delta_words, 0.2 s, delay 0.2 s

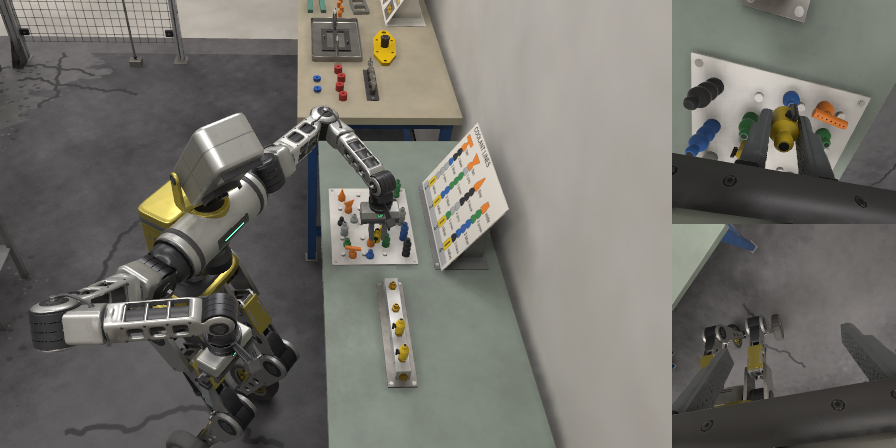R -177 1099 677, 0 100 0, -50 0 -86, 110. L 169 1323 1314, 0 100 0, -100 0 -6, 24. Base. Camera 2193, 2 70 72, 100 -3 0

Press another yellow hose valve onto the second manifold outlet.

R right 0 L right 21 up 5 near 99 cw 31 close 24 B500500500
